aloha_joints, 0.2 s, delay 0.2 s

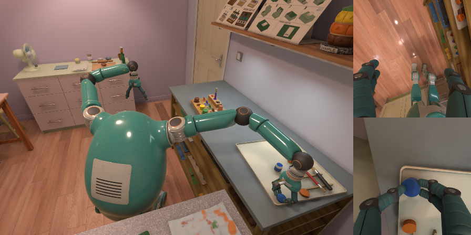R joints 127 98 102 72 70 81 8, -44 -749 30, 1 0 -100, 85 52 1, 24, tips 0 -22 143, 12 19 145, -12 20 145. L joints 127 68 -71 102 -71 101 -25, 494 164 149, 0 0 -100, 0 -100 0, 126, tips 0 75 145, 12 -74 147, -12 -74 147. Torso joints 360. Base. Camera -624 -375 796, 81 17 -56, 21 -98 1
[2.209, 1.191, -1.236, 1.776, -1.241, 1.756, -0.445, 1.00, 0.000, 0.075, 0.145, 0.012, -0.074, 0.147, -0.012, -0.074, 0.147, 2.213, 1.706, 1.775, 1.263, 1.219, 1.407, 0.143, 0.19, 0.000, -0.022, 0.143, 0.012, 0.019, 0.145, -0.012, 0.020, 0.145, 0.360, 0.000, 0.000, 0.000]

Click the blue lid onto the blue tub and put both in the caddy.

[2.209, 1.191, -1.236, 1.776, -1.241, 1.756, -0.445, 1.00, 0.000, 0.075, 0.145, 0.012, -0.074, 0.147, -0.012, -0.074, 0.147, 2.199, 1.699, 1.718, 1.251, 1.245, 1.477, 0.140, 0.07, 0.000, -0.011, 0.141, 0.012, 0.012, 0.144, -0.012, 0.011, 0.144, 0.360, 0.000, 0.000, 0.000]
